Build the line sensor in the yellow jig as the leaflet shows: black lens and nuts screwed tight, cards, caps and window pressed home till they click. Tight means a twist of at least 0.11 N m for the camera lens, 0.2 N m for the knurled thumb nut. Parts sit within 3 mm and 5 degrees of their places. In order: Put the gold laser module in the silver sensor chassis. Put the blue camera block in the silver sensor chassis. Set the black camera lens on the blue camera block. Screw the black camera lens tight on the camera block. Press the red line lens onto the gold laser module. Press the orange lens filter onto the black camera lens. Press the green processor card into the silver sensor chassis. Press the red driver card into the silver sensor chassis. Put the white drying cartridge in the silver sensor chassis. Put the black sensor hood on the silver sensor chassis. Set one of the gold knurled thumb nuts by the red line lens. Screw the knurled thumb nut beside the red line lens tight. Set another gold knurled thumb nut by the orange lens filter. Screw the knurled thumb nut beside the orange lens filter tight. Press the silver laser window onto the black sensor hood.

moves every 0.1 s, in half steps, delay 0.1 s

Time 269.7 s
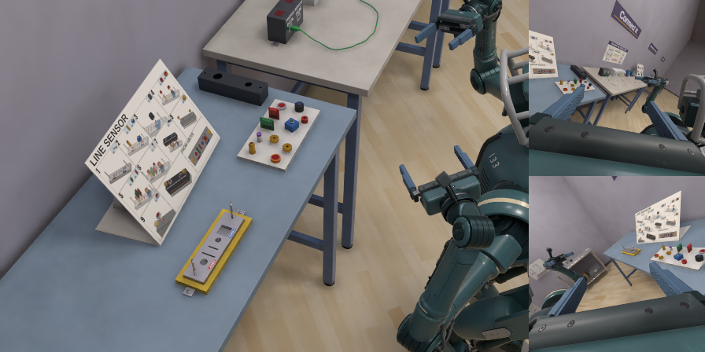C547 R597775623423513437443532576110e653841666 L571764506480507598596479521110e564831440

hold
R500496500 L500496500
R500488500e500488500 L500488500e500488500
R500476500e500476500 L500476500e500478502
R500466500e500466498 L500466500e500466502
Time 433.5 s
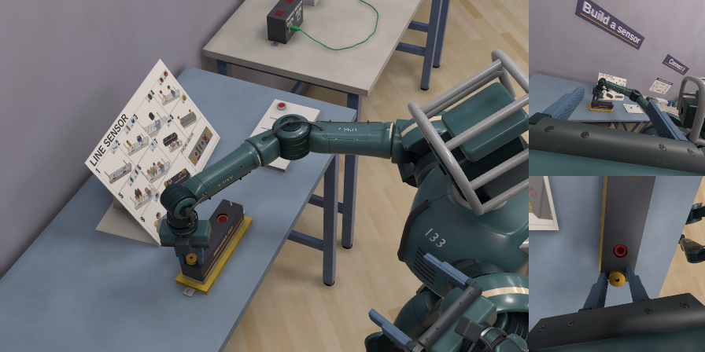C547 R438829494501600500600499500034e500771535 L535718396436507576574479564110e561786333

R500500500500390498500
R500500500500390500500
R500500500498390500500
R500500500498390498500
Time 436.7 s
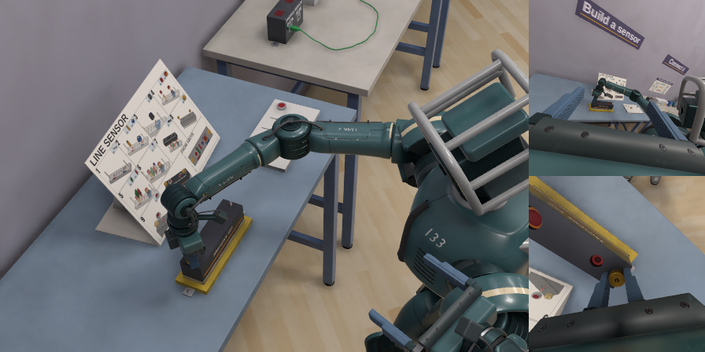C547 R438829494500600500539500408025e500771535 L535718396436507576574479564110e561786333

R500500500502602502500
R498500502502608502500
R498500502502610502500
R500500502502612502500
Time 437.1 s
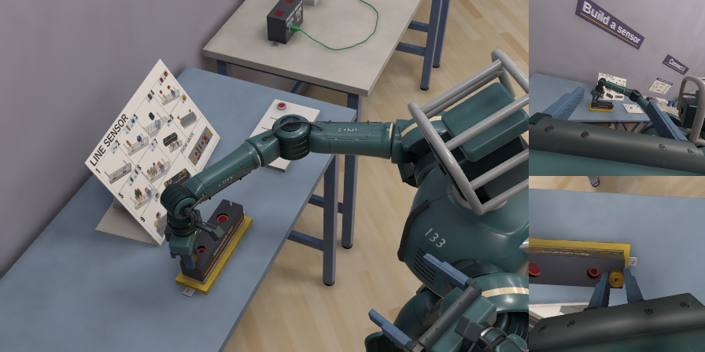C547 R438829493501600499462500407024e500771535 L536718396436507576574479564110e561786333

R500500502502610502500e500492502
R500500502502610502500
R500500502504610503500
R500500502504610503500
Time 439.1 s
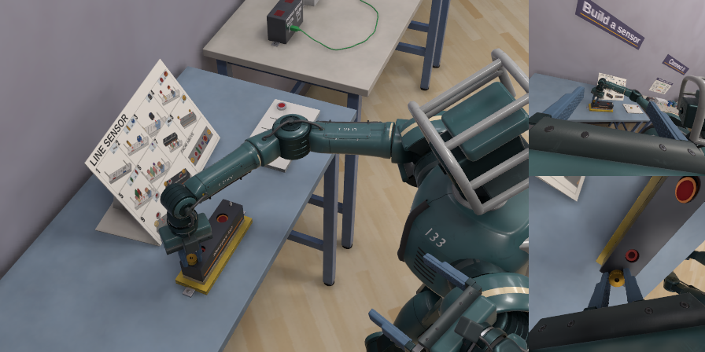C547 R438829494501600499596500529024e500771535 L536718396436507576574479564110e561786334

R500500500502610502500
R500500500502610502500
R500500500502578502500
R500500500502534502500
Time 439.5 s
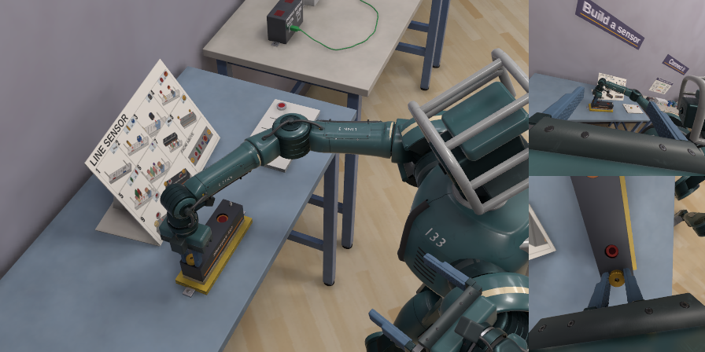C547 R438829494501600500586499449024e500770535 L535718396436507576574479564110e561786334

hold
hold
R498500500500500500510
hold
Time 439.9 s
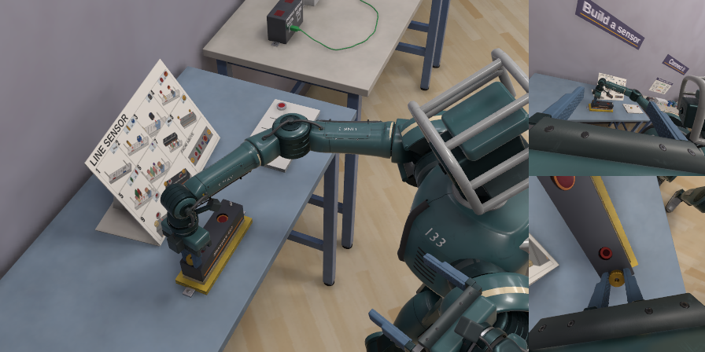C547 R438829494501600500578499437024e500770535 L535718396436507576574479564110e561786334

R500500500
hold
R500500502502498502500
R500500500500466500500
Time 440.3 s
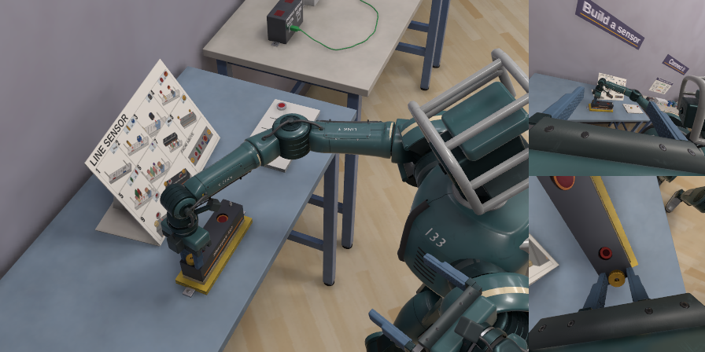C547 R438829494501600500578499437034e500770535 L535718396436507576574479564110e561786334

R500500500500422498500
R500500500500398498500
R500500500500392498500
R500500500498390498500
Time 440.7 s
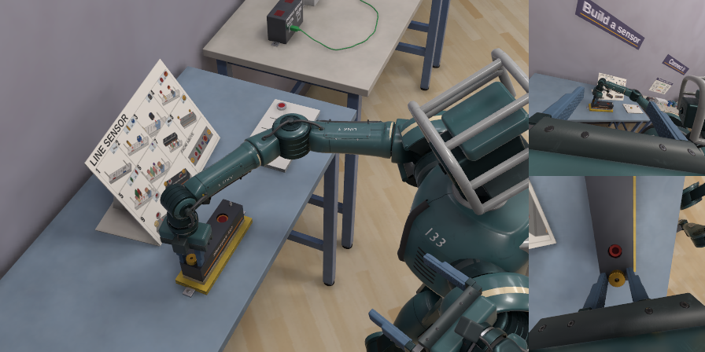C547 R438829494501600500599499490034e500770535 L535718396436507576574479564110e561786334

R500500500498390498500
R500500500500388500500
R500500500500390500500
R500500500500390498500
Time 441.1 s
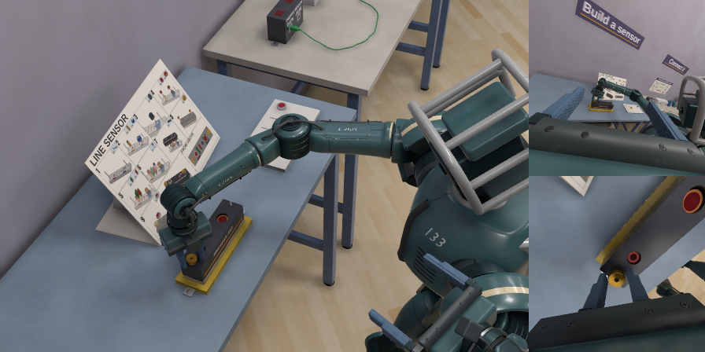C547 R438829494501600500581500559034e500770535 L535718396436507576574479564110e561786334

R500500500500390498500
R500500500500390498500
R500500500498390498500
R498500500498390498500
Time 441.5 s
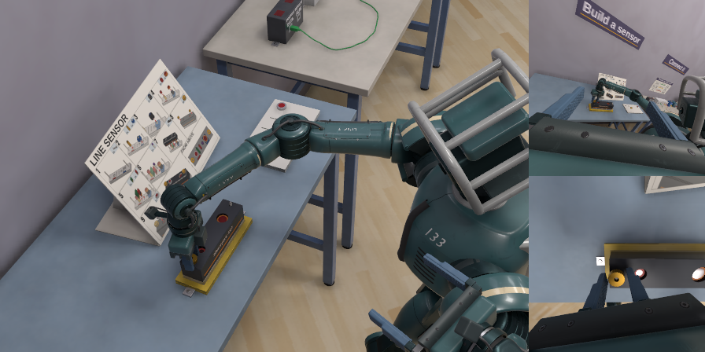C547 R438829494501600500502500600034e500770535 L535718396436507576574479564110e561786334

R500500500500390500500
R500500500500390500500
R500500500500390498500
R500500500500390498500
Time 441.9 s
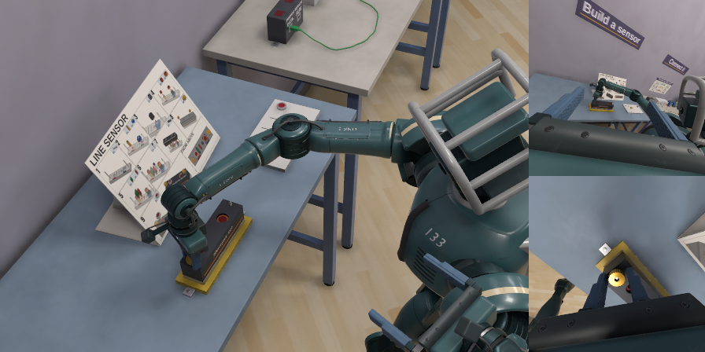C547 R438829494500600500427500569034e500771535 L536718396436507576574479564110e561786334

R500500500500390498500
R500500500498390498500
R500500500498388498500
R500500500500390498500
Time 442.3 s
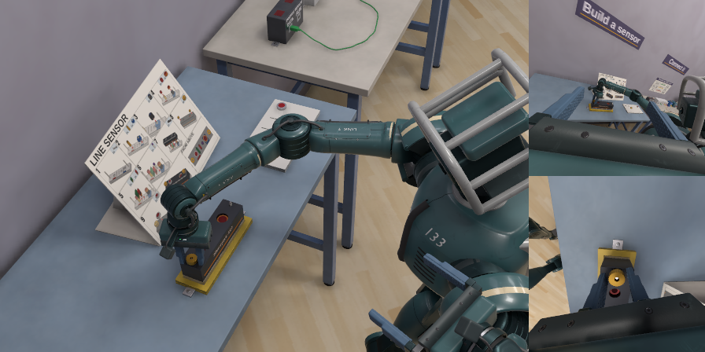C547 R438829494501600500400501493034e500771535 L535718396436507576574479564110e561786334

R500500500500390498500
R500500500500390498500
R500500500500390498500
R500500500500390498500
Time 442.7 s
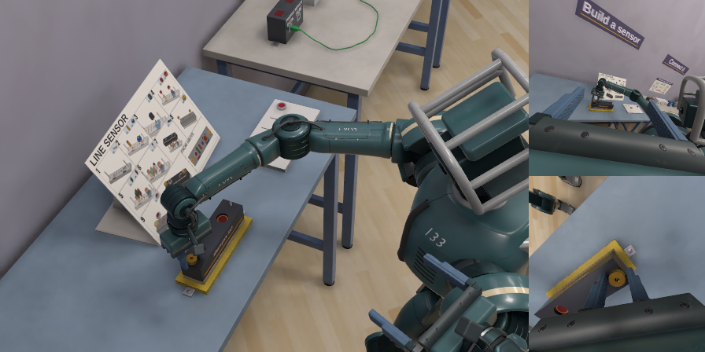C547 R438829494501600500430501428034e500771535 L535718396436507576574479564110e561786334

R500500500498390498500
R500500500498390498500
R500500500500392498500
R500500500500422500500
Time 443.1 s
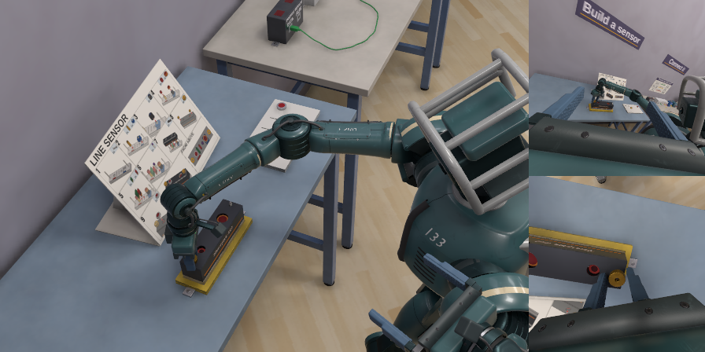C547 R438829494501600500505500400034e500771535 L535718396436507576574479564110e561786334

R500500500500466500500
hold
R500500500500500500466
hold
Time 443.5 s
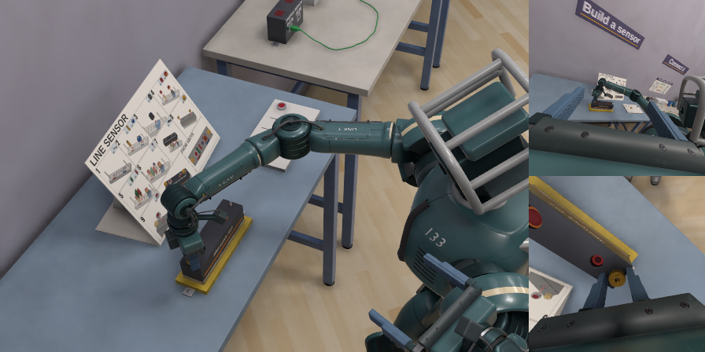C547 R438829494501600500540500408034e500771535 L535718396436507576574479564110e561786334

hold
hold
R500500500500502500500
R500500500500532500500
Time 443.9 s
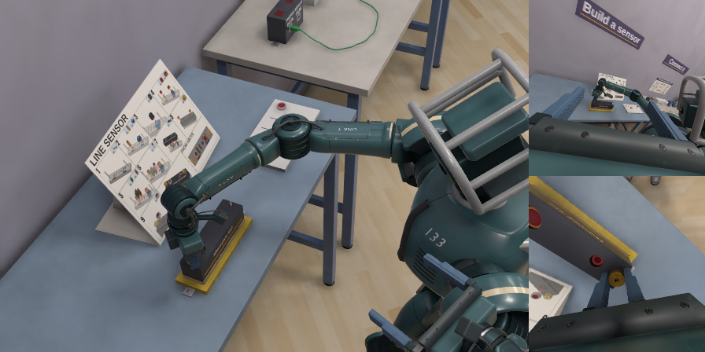C547 R438829494501600500539500408026e500771535 L535718396436507576574479564110e561786334

R500500500500574502500
R500500500500596502500
R500500500502602502500
R500500502502604502500
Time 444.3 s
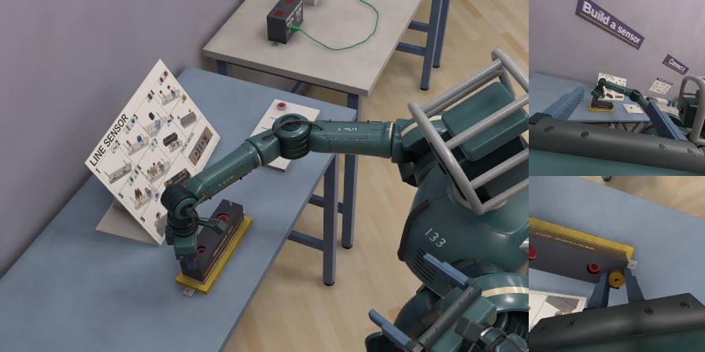C547 R438829494501600500495500400026e500771535 L535718396436507576574479564110e561786334

R500500502502604502500
R500500502502604502500
R500500502502604502500
R500500502500604502500
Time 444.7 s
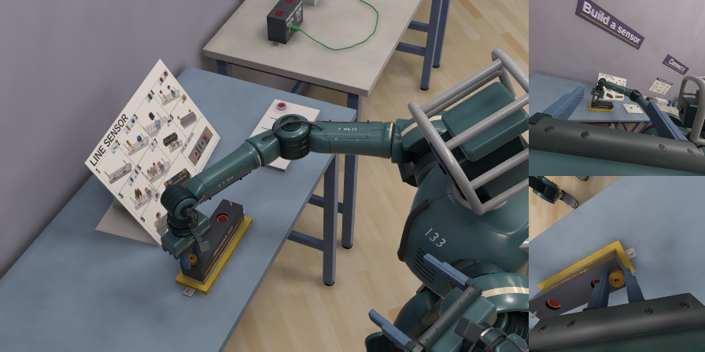C547 R438829493501600500427500432026e500771535 L535718396436507576574479564110e561786334

R500500502500604502500
R500500502500604502500
R500500502502604502500
R500500502502604502500e502492502
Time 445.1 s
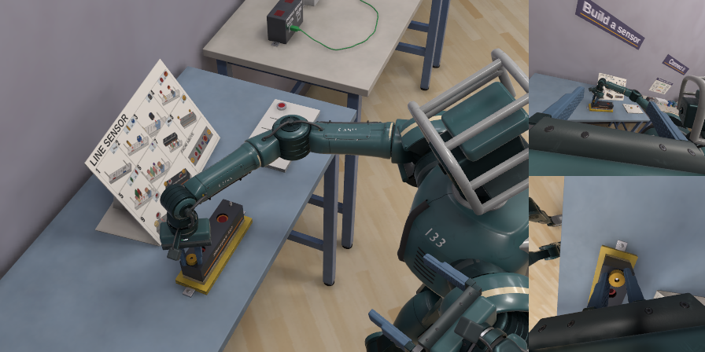C547 R438829493501600500400501503026e500771535 L535718396436507576574479564110e561786334

R500500502502604502500
R500500502502604502500
R500500502502604502500
R500500502502604502500
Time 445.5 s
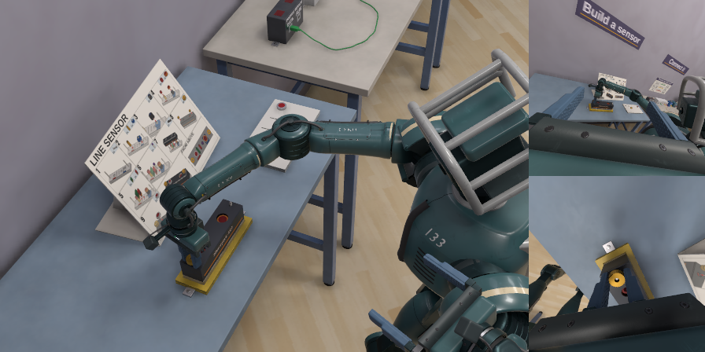C547 R438830493501600499439501579026e500771535 L535718396436507576574479564110e561786334

R500500502502604502500
R500500502504604503500
R500500502504602503500
R502500500504584503500
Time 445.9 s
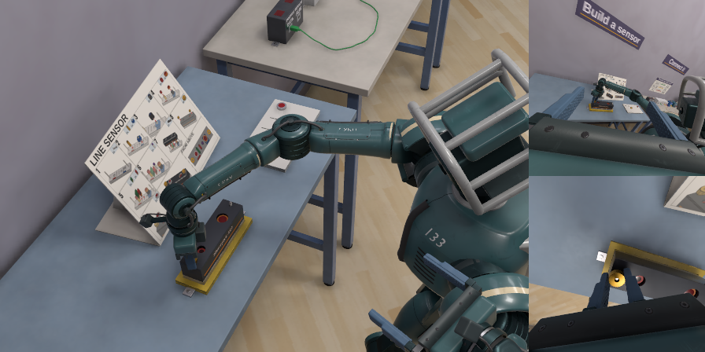C547 R438830494501600499512501599026e500771535 L535718396436507576574479564110e561786334

R502500500502560502500
R500500500502546500500
R500500500502542500500
R500500500502530500500
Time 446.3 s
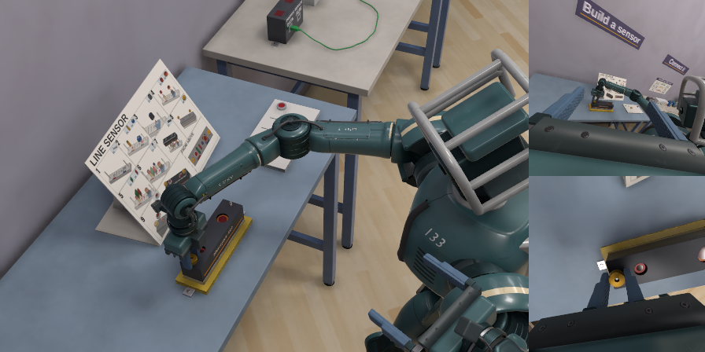C547 R438830494500600499554500584026e500771535 L536718396436507576574479564110e561786334

hold
hold
R500500500500518500500
R500500500502538500500
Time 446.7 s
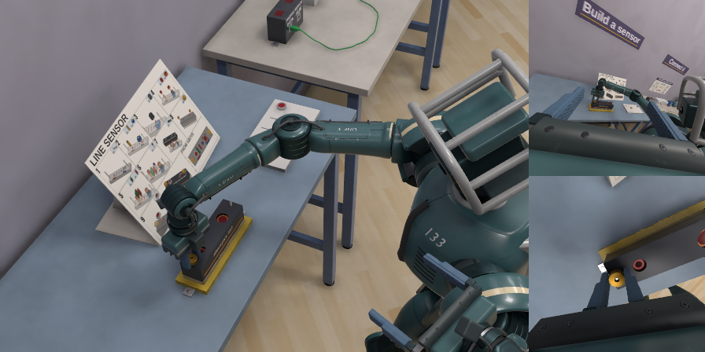C547 R438830494500600500562500579026e500771535 L535718396436507576574479564110e561786334

R500500500502544500500
R500500500500544500500
R500500500500542500500
R500500500500540500500
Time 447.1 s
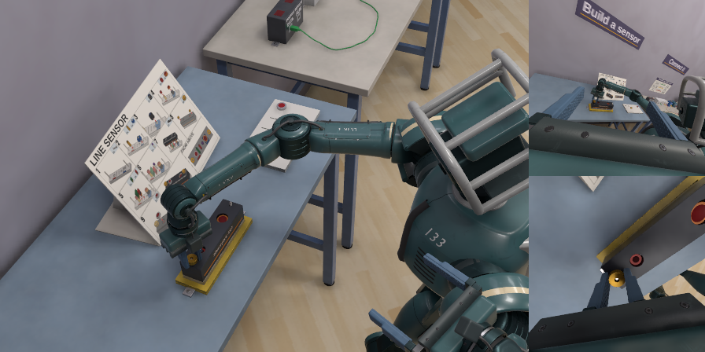C547 R438830494500600500582500557026e500771535 L535718396436507576574479564110e561786334

R500500500500526500500
hold
hold
R500500500500510500500
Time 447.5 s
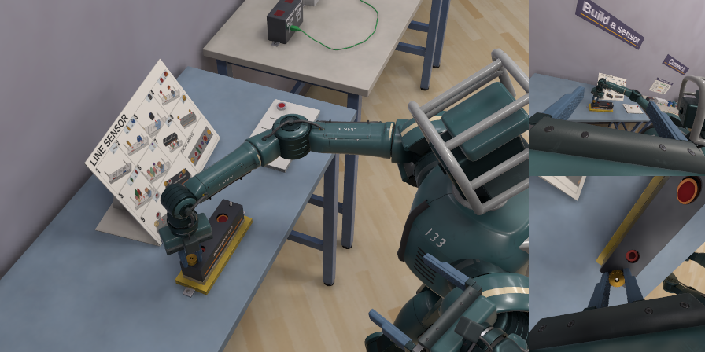C547 R438830494501600500592500540024e500771535 L535718396436507576574479564110e561786334

R500500500500522500500
R500500500502532500500
R500500500502540500500
R500500500500544500500
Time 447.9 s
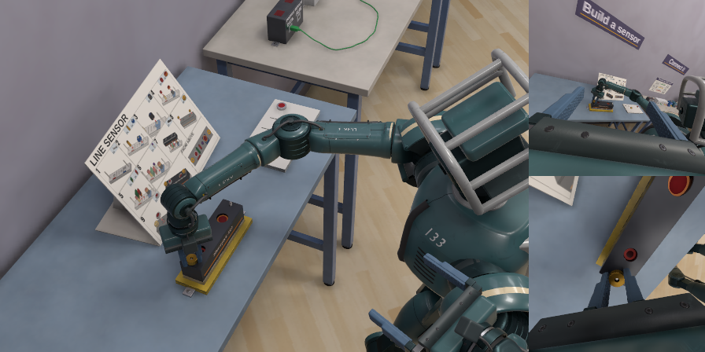C547 R438830494500600500596500527024e500771535 L535718396436507576574479564110e561786334

R500500500500540500500
R500500500500526500500
hold
hold
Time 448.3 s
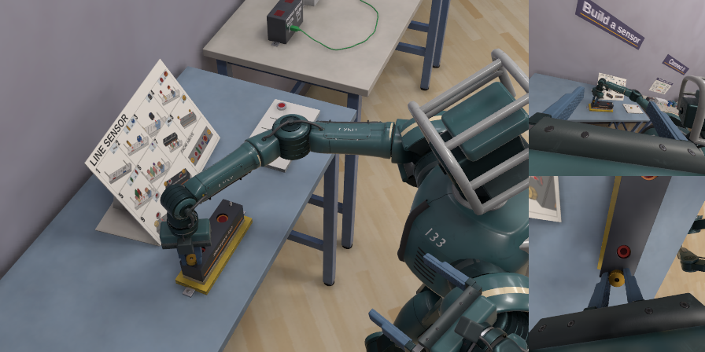C547 R438830494501600500600499501024e500771535 L535718396436507576574479564110e561786334

R500500500500502500510
hold
hold
R500500500500502500500
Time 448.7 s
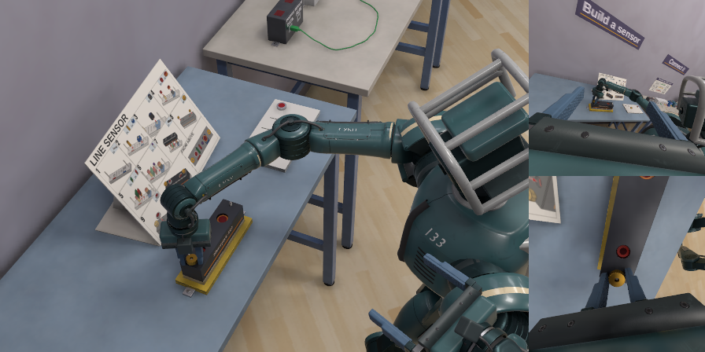C547 R438830494501600500600499501034e500771535 L535718396436507576574479564110e561786334

R500498500
R500484500
R500466500500498500500
R502448502500486500500
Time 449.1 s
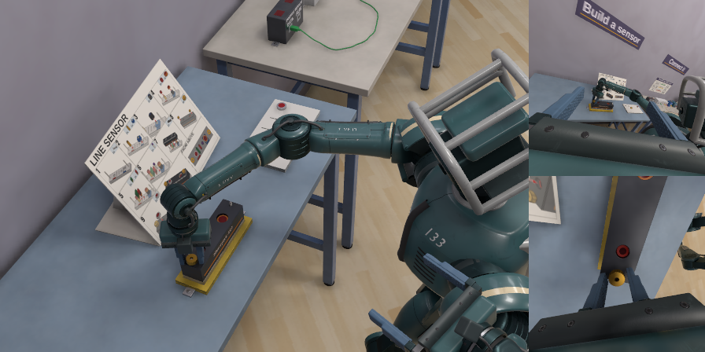C547 R438827494501600500600499500034e500769535 L535718396436507576574479564110e561786334

R503438507500476500506
R507438519500468500500
R513450532500464500500
R520470552500464498500
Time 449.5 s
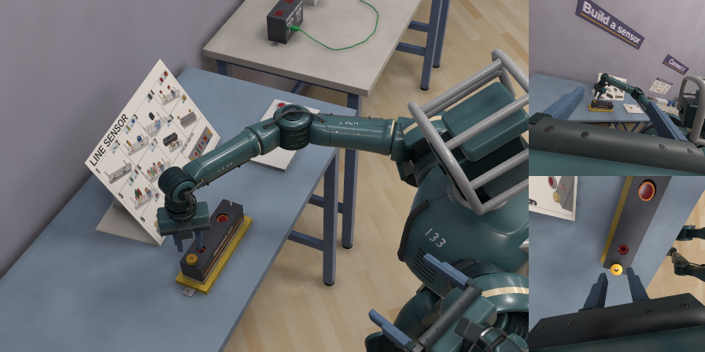C547 R439815497500600500598500520034e501763540 L535718396436507576574479564110e561786334

R528486565500464498500
R532502578500464498500
R535512585498462500500
R537516587498462500500
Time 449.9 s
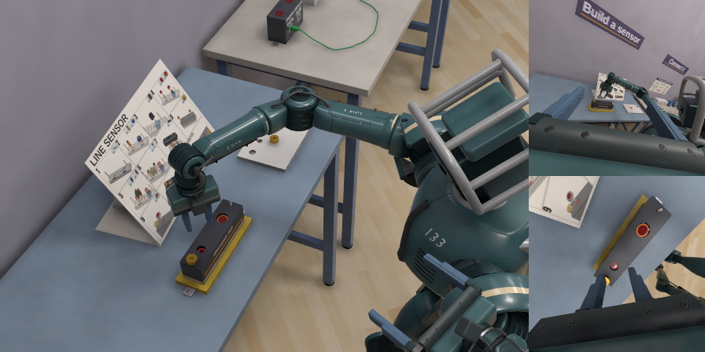C547 R444812509500600500591500543040e506763552 L535718396436507576574479564110e561786334

R537516589500464498500
R537516589500464498500
R537516587500464498500e551500563
R537514587500464498500
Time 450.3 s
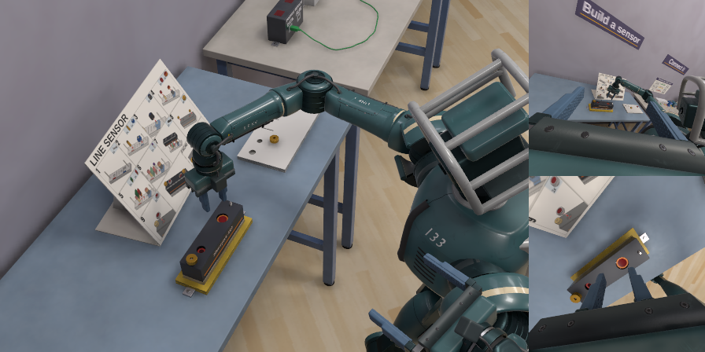C547 R452815528500600500575500566040e516765569 L535718396436507576574479564110e561786334

R537514587500464500500
R537516589500462500500
R537516589500462498500
R537514589500464498500
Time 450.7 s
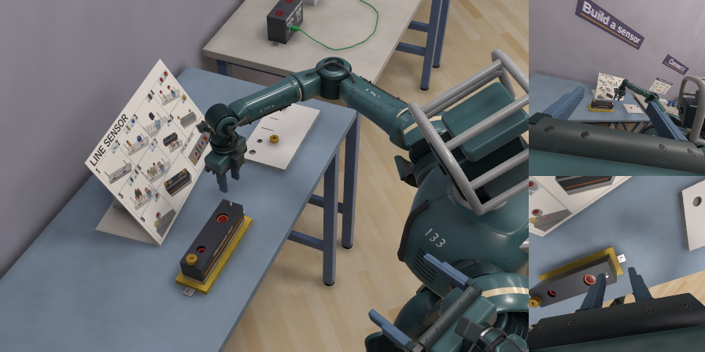C547 R462819550499600500551501586040e531766583 L536718396436507576574479564110e561786334

R537514589500464500500
R537514587500464500500
R537516587500462498500
R537516589500462498500
